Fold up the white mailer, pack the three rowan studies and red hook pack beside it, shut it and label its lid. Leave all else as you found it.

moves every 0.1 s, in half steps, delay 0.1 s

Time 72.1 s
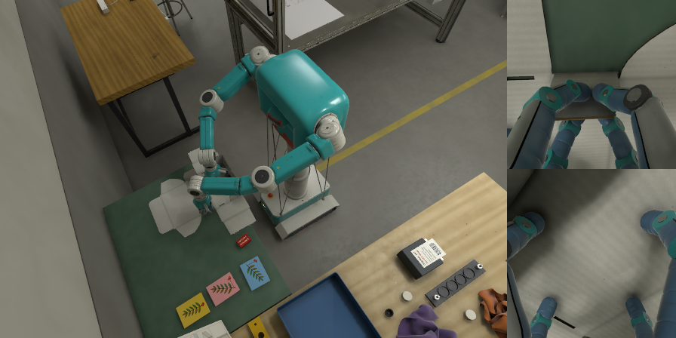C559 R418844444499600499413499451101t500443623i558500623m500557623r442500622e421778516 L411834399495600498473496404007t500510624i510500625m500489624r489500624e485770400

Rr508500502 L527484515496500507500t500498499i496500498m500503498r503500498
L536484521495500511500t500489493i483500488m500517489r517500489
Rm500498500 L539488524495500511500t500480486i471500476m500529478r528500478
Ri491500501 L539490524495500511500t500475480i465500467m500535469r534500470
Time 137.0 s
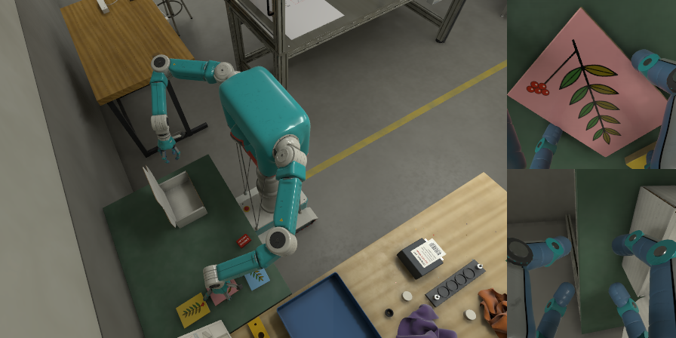C559 R364819465496596474477474406050t500469623i532500623m500532623r469500623e365749549 L437845311500600500554500416086t500550622i588500614m500450624r411500614e500768336

Lt500486499
L502498500t500485500m500513500
L502496500
L501482502
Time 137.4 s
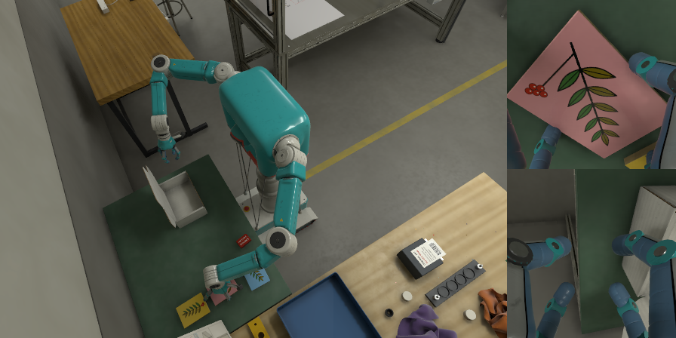C559 R364819465496596474477474406050t500469623i532500623m500532623r469500623e365749549 L437845311500600500554500416085t500547623i588500614m500448624r411500614e500768336

L500462502
L500436500
L502424500
L500446500
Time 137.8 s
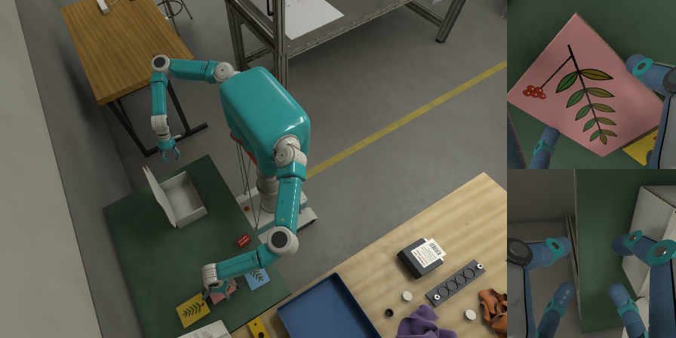C559 R364819465496596474477474406050t500469623i532500623m500532623r469500623e365749549 L437836311500600500554500416085t500545623i588500614m500447624r411500614e502763335

hold
L502496500
hold
L501494506500496500500
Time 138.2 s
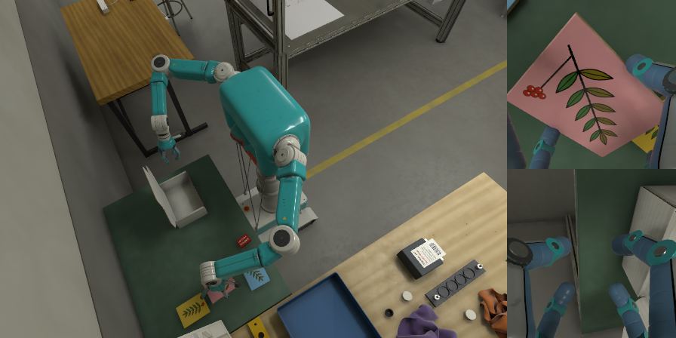C559 R364819465496596474477474406050t500469623i532500623m500532623r469500623e365749549 L437831311500600500554500416085t500545623i588500614m500447624r411500614e503762335

L490486531500472500500e498488500
L478478556500444502500e498484500
L475474570500432502500e492490500
L476472572500430500500e487494501
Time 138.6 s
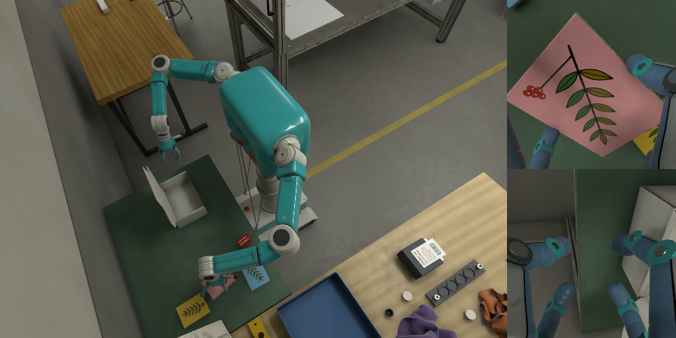C559 R364819465496596474477474406050t500469623i532500623m500532623r469500623e365749549 L434829320500600500575500434085t500545623i588500614m500447624r411500614e502759335

L474472572500430500500e483492502
L475474570500432500500e483492502
L475474570500430502500
L477476570500430500500
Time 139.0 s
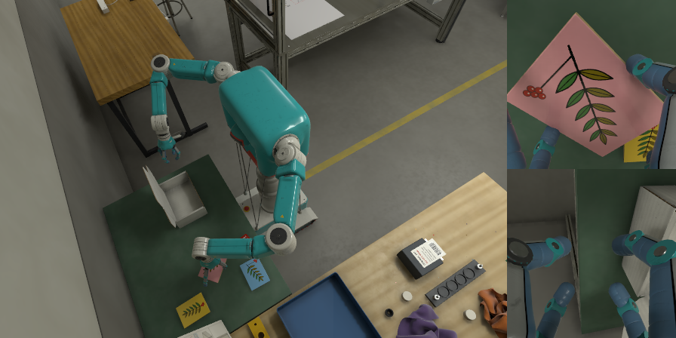C559 R364819465496596474477474406050t500469623i532500623m500532623r469500623e365749549 L428823335500600500598500480085t500545623i588500614m500447624r411500614e498758335

L474472572500430500500
L474474574500432500500
L465476584500440502500
L459480591501450502500
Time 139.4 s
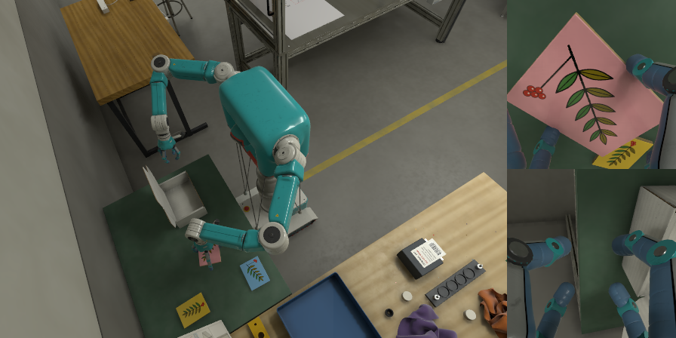C559 R364819465496596474477474406050t500469623i532500623m500532623r469500623e365749549 L422818351500600500595500531085t500545623i588500614m500447624r411500614e490758337

L452486593502468500500e430502524
L446494594500484500500
L445498591
L445498591
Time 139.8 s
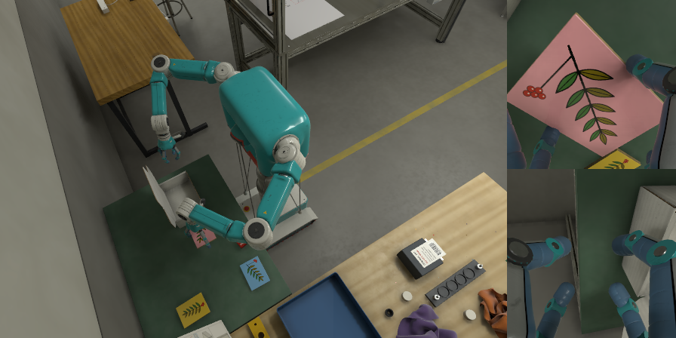C559 R364819465496596474477474406050t500469623i532500623m500532623r469500623e365749549 L410817371500600500587500549085t500545623i588500614m500447624r411500614e474760344

L445498591
L445498591
L444498593500500502500
L445498591
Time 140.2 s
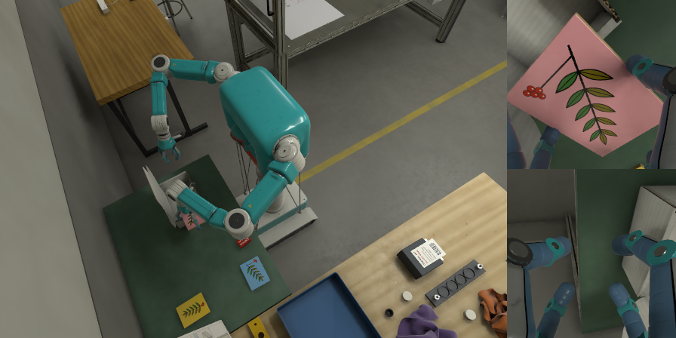C559 R364819465496596474477474406050t500469623i532500623m500532623r469500623e365749549 L398817391501600500587500549085t500545623i588500614m500447624r411500614e457762356

L445498591
L448502588e440496576
L454520569
L463538549
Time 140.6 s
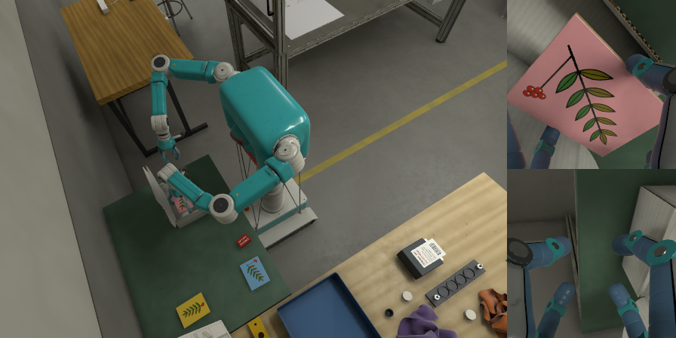C559 R364819465496596474477474406050t500469623i532500623m500532623r469500623e365749549 L385818410500600500587500549085t500545623i588500614m500447624r411500614e444762373

L478556521
L489566503
L496572499
L500570500
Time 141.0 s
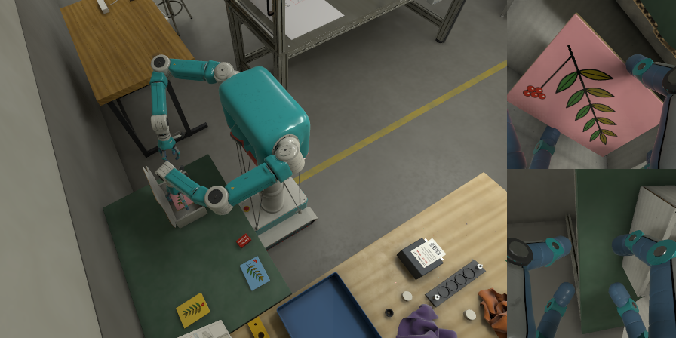C559 R364819465496596474477474406050t500469623i532500623m500532623r469500623e365749549 L381832414500600500587500550085t500545623i588500614m500447624r411500614e442770379

L502560500
L502544500
L502522500
hold
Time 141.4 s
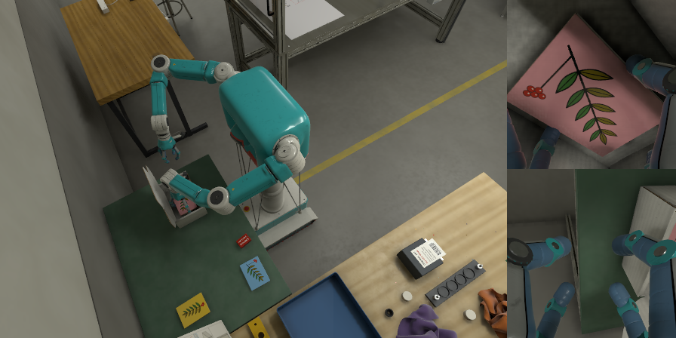C559 R364819465496596474477474406050t500469623i532500623m500532623r469500623e365749549 L381844414500600500587500550085t500545623i588500614m500447624r411500614e443776381

hold
hold
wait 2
Lt500514499m500493500
Lt500519498m500491499
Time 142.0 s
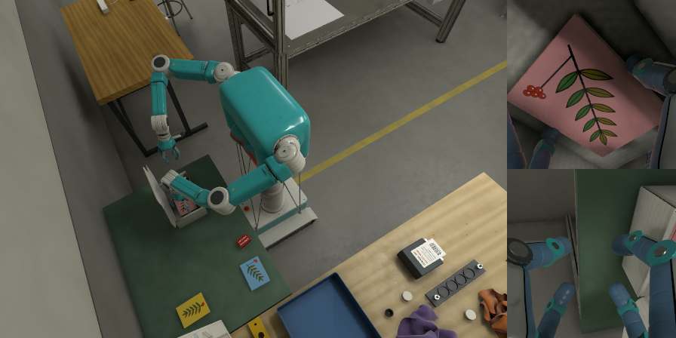C559 R364819465496596474477474406050t500469623i532500623m500532623r469500623e365749549 L381844414500600500587500550085t500545623i588500614m500447624r411500614e443776381

Lm500489498
Lt500513498m500491498
Lt500505500m500496500
Lt500500502m500500501
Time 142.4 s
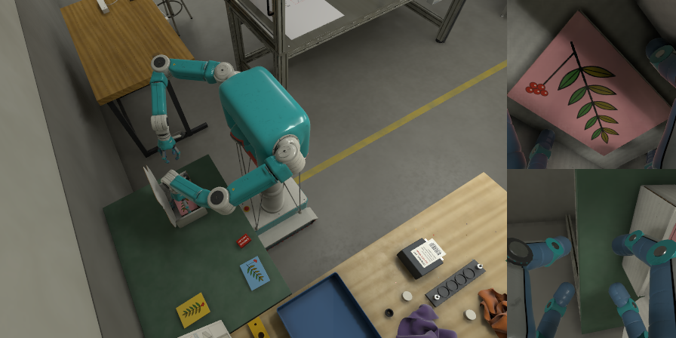C559 R364819465496596474477474406050t500469623i532500623m500532623r469500623e365749549 L381844414500600500587500550115t500565621i588500614m500437623r411500614e443776381

Lt500495503m500502501
Lt500494503
Lt500496501m500501500
Lt500499499
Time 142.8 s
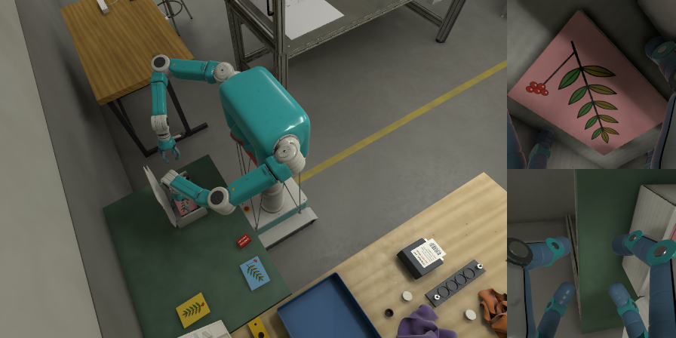C559 R364819465496596474477474406050t500469623i532500623m500532623r469500623e365749549 L381844414500600500587500550110t500561625i588500614m500438624r411500614e443776381

Lt500501499m500500499
hold
L502492500
L500460500
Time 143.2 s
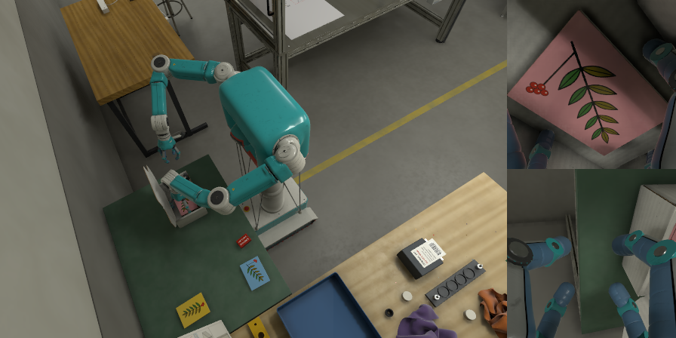C559 R364819465496596474477474406050t500469623i532500623m500532623r469500623e365749549 L381844414500600500587500550110t500561624i588500614m500438623r411500614e443776381

L498424500m500499500e496456484
L502406500
L509406498
L526416479
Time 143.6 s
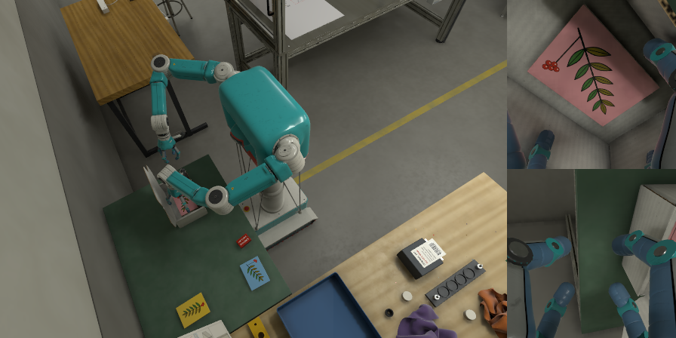C559 R364819465496596474477474406050t500469623i532500623m500532623r469500623e365749549 L381829414500600500587500549111t500561624i588500614m500437623r411500614e442766377

L543434457
L555462433
L560486416
L560496408e566492424
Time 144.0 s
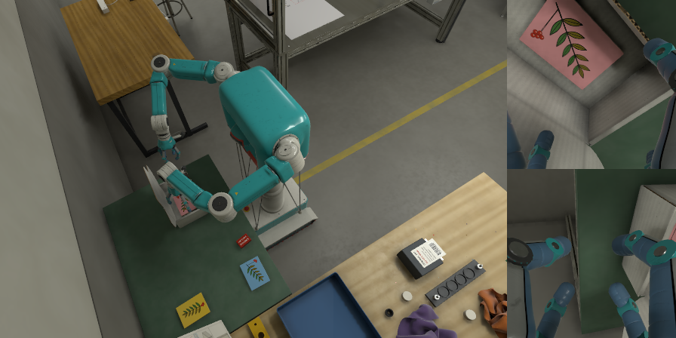C559 R364819465496596474477474406050t500469623i532500623m500532623r469500623e365749549 L390817403499600500587501549111t500561624i588500614m500437623r411500614e452762361

L560496408
L562496408
L562496408
L560496408
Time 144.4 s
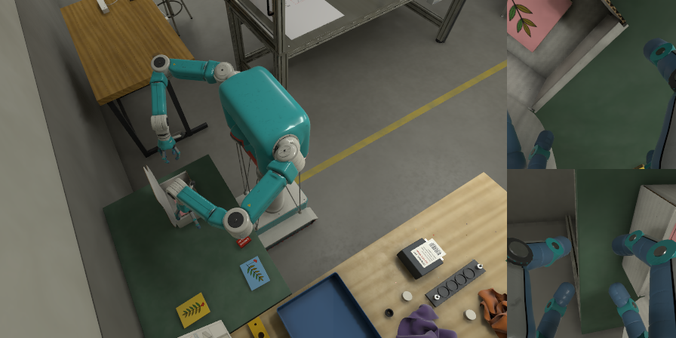C559 R364819465496596474477474406050t500469623i532500623m500532623r469500623e365749549 L404817383499600500587501549111t500561624i588500614m500437623r411500614e469761347

L559496409
L563500410
L568502414
L577506420500500498500e590482470
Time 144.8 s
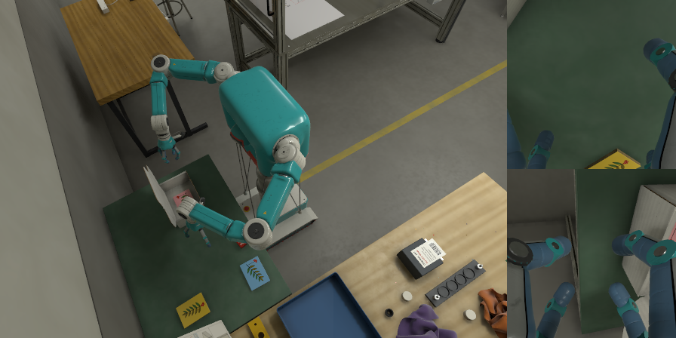C559 R364819465496596474477474406050t500469623i532500623m500532623r469500623e365749549 L417817363499600500587501549111t500561624i588500614m500437623r411500614e487759338

L583510430
L587514437
L592516444500502500500
L595520447
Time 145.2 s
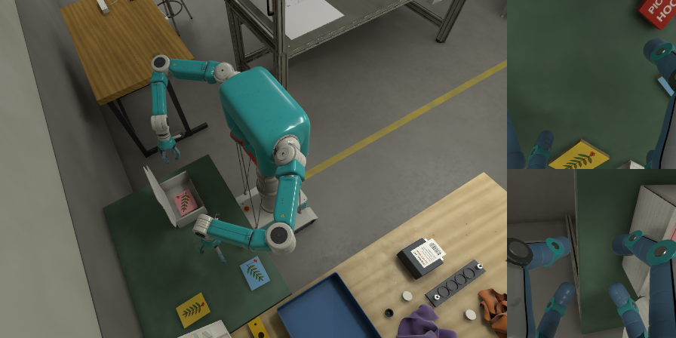C559 R364819465496596474477474406050t500469623i532500623m500532623r469500623e365749549 L435820347500600500587500549111t500561624i588500614m500437623r411500614e508755334

L595520447500502500500
L595520447
L595520447500502498500
L595520447
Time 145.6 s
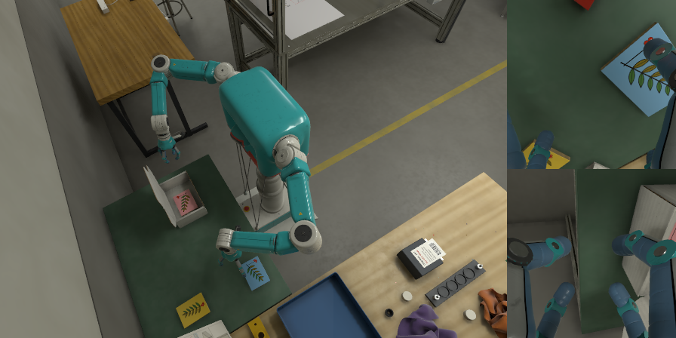C559 R364819465496596474477474406050t500469623i532500623m500532623r469500623e365749549 L456825336500600500588500548111t500561624i588500614m500437623r411500614e527750336

L588518452500502500500
L555508470
L521500491
L502498500
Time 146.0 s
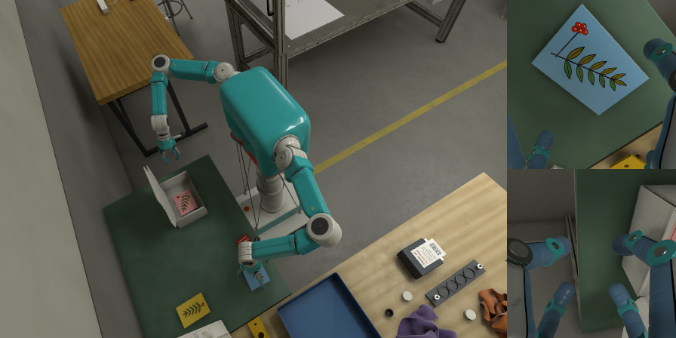C559 R364818465496596474477474406050t500469623i532500623m500532623r469500623e365749549 L471828327500600500588500547111t500561624i588500614m500437623r411500614e535745338

hold
hold
hold
L498528500
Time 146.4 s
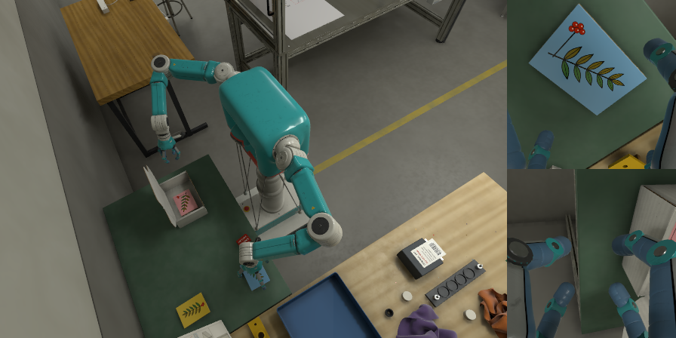C559 R364819465496596474477474406050t500469623i532500623m500532623r469500623e365749549 L471828327500600500588500547111t500561624i588500614m500437623r411500614e535745338

L496558499
L496560499e482532491
L498548501e485524494
L500538502e487522495
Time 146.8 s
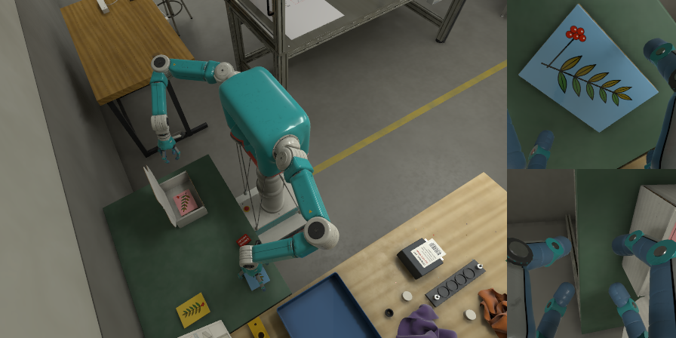C559 R364818465496596474477473406050t500469623i532500623m500532623r469500623e365749549 L470839327500600500588500547111t500561624i588500614m500437623r411500614e532751336

L501532502e491518496
L502518500
hold
hold
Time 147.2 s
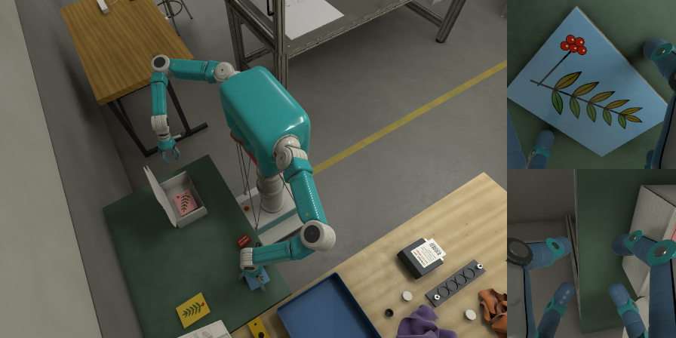C559 R364819465496596474477474406050t500469623i532500623m500532623r469500623e365749549 L470845327500600500588500547111t500561624i588500614m500437623r411500614e530754336

hold
hold
hold
Lt500492501m500512502
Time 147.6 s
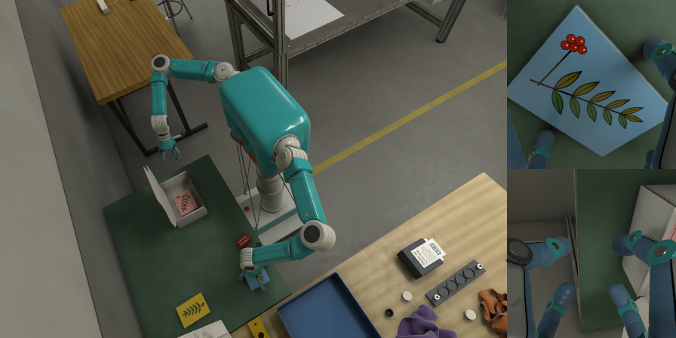C559 R364819465496596474477474406050t500469623i532500623m500532623r469500623e365749549 L470845327500600500588500547111t500561624i588500614m500437623r411500614e530754336

hold
Lt500492500m500512502
Lt500495499m500512501
Lt500496499m500512500
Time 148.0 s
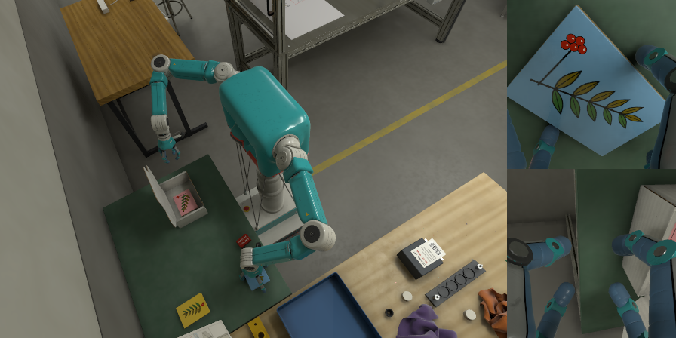C559 R364819465496596474477474406050t500469623i532500623m500532623r469500623e365749549 L470845327500600500588500547093t500553624i588500614m500447625r411500614e530754336

Lt500495499m500512500
Lt500494499m500512500
Lt500492499m500512500
Lt500489498
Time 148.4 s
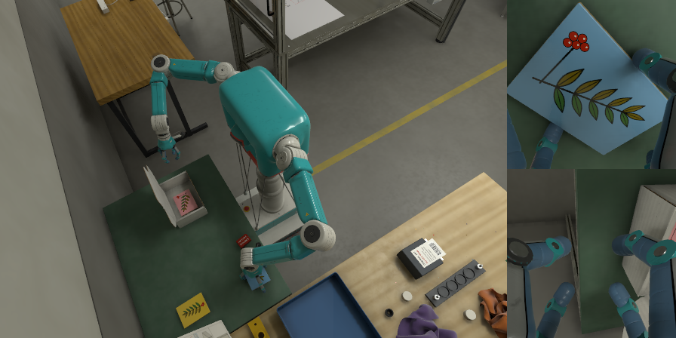C559 R364819465496596474477474406050t500469623i532500623m500532623r469500623e365749549 L470845327500600499588501547086t500551623i588500614m500451625r411500614e530754336

Lt500487498
Lt500485498
Lt500484498
L500496500t500483499
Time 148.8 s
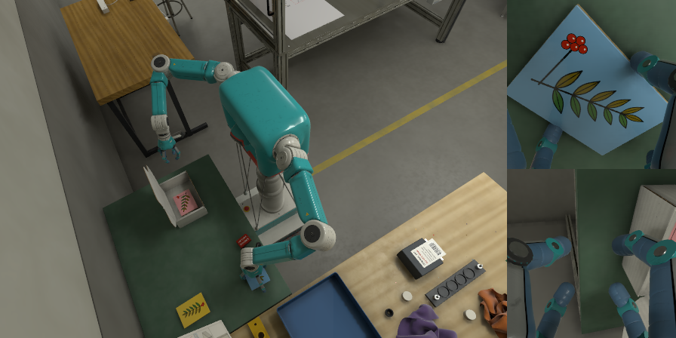C559 R364819465496596474477474406050t500469623i532500623m500532623r469500623e365749549 L470845327500600499588500547085t500548622i588500614m500450625r411500614e530754336

L500484500
L500464500
L500438500
L500422500
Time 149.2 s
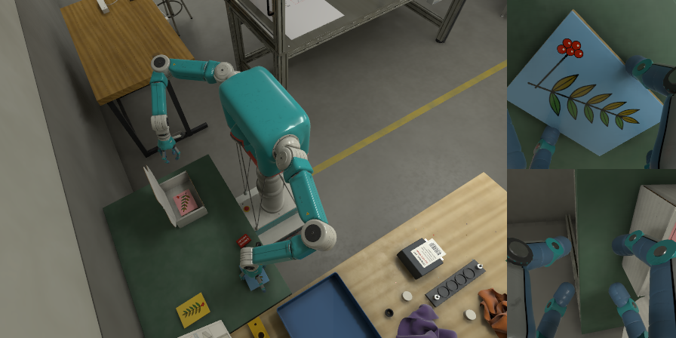C559 R364819465496596474477474406050t500469623i532500623m500532623r469500623e365749549 L470840327500600500588500547085t500544623i588500614m500446625r411500614e532750337

L502446500
hold
hold
L500498500
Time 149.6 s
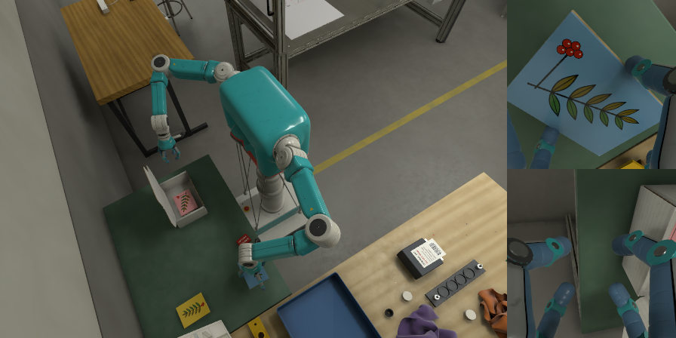C559 R364819465496596474477474406050t500469623i532500623m500532623r469500623e365749549 L470831327500600500588500547085t500544623i588500614m500446625r411500614e534746337

hold
hold
L463486524
L425474545500498500500
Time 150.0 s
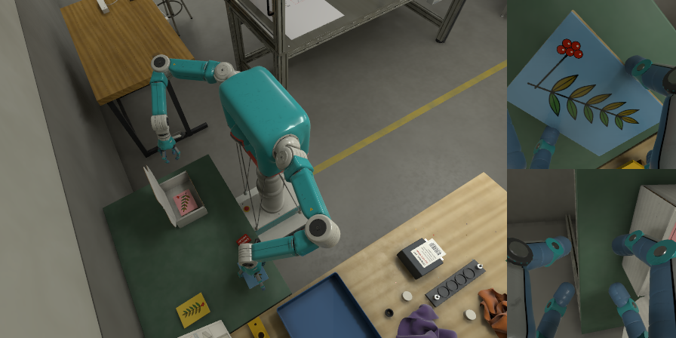C559 R364818465496596474477474406050t500469623i532500623m500532623r469500623e365749549 L469831328500600500588500547085t500544623i588500614m500446625r411500614e532748337

L406468555
L409468554500498500500
L412470555
L410470556500498502500
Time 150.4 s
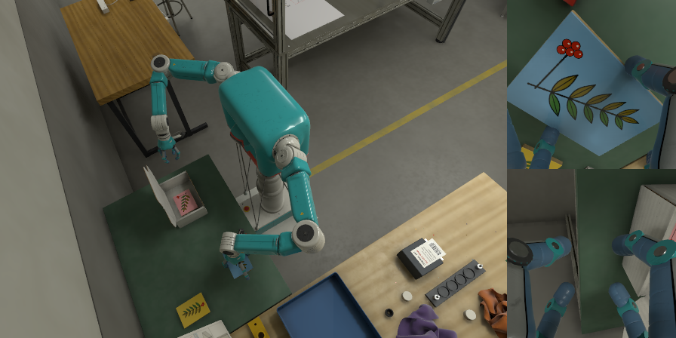C559 R364819465496596474477474406050t500469623i532500623m500532623r469500623e365749549 L449825339500600500588500548085t500544623i588500614m500446625r411500614e516754334

L408470556e411516501
L412470555500498500500e410510507
L415472562500498500500e408510513
L420476567e409510519
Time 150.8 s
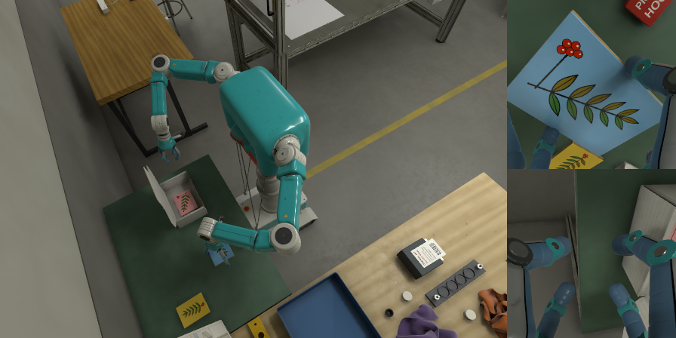C559 R364818465496596474477474406050t500469623i532500623m500532623r469500623e365749549 L429819351500600500587500549085t500544623i588500614m500446625r411500614e496757336

L426484577e409508525
L432490584e414512531
L439494590e417512535
L443496589
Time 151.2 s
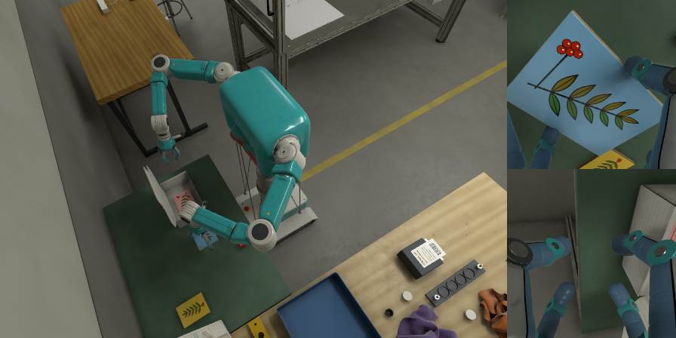C559 R364818465496596474477474406050t500469623i532500623m500532623r469500623e365749549 L413817369500600500587499549085t500544623i588500614m500446625r411500614e477759342

L445498591500500502500
L444498593
L444498593
L444498593
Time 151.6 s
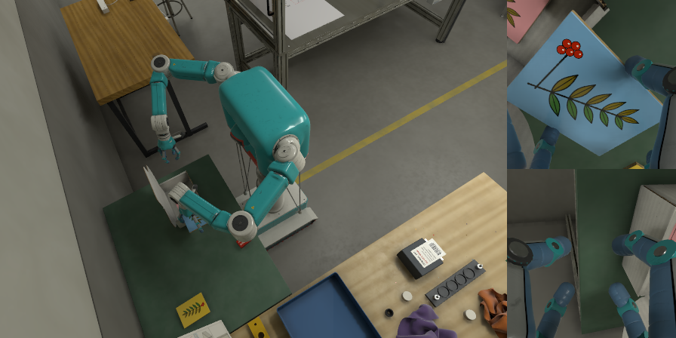C559 R364819465496596474477474406050t500469623i532500623m500532623r469500623e365749549 L400817388500600500587500549085t500544623i588500614m500446625r411500614e460762354

L444500593
L445500591
L449510582
L455526567
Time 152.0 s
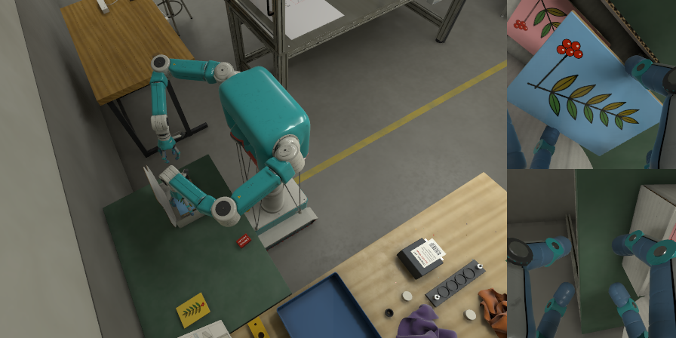C559 R364819465496596474477474406050t500469623i532500623m500532623r469500623e365749549 L388818408500600500587500549085t500544623i588500614m500446625r411500614e446763370

L468544538e474516549
L483560510
L494570499
L500572498
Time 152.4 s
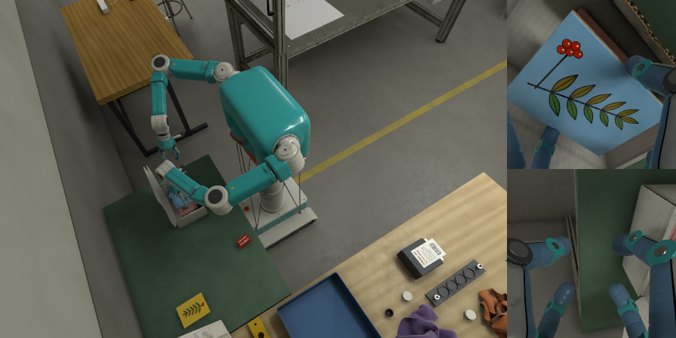C559 R364819465496596474477474406050t500469623i532500623m500532623r469500623e365749549 L381829415500600500587500550085t500544623i588500614m500446625r411500614e442769378

L502560500
L502544500
L502522500
L502506500
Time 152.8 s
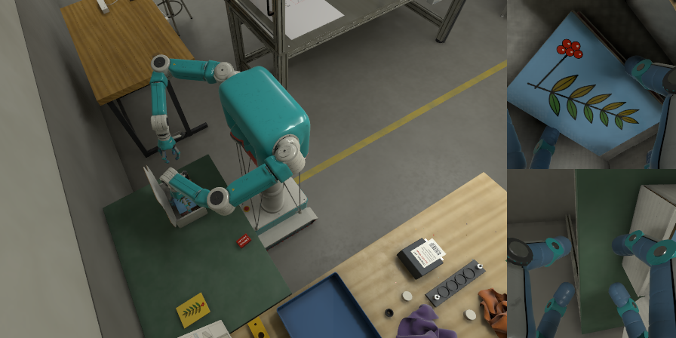C559 R364819465496596474477474406050t500469623i532500623m500532623r469500623e365749549 L381842414500600500587500550085t500544623i588500614m500446625r411500614e443775380

hold
hold
Lt500514499m500494500
Lt500518498m500493499
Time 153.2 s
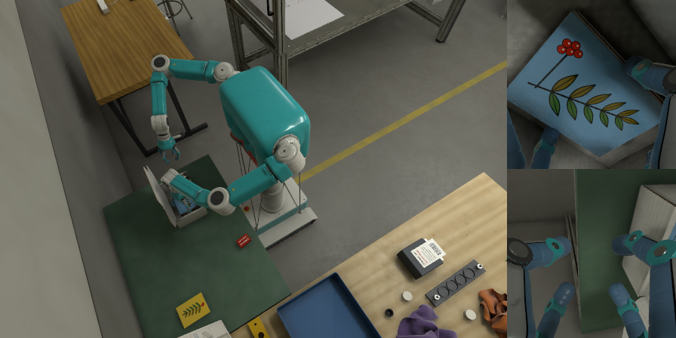C559 R364819465496596474477474406050t500469623i532500623m500532623r469500623e365749549 L381842415500600500587500550085t500544623i588500614m500446625r411500614e443775380

Lt500518498m500492499
Lt500513498m500492499
Lt500507500m500497500
Lt500501501
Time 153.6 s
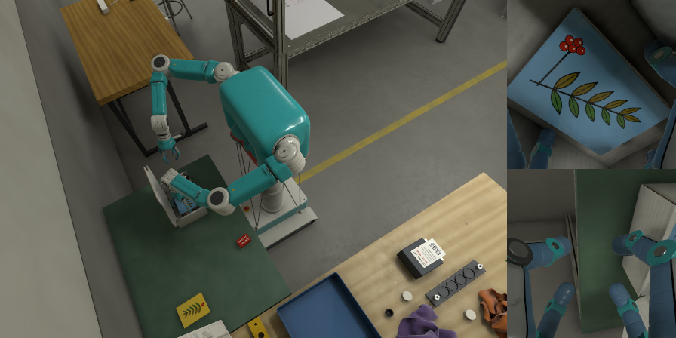C559 R364819465496596474477474406050t500469623i532500623m500532623r469500623e365749549 L381842414500600500587500550112t500563621i588500614m500437625r411500614e443775380

Lt500495503m500502500
Lt500492504
Lt500494503m500501500
Lt500499500m500499499
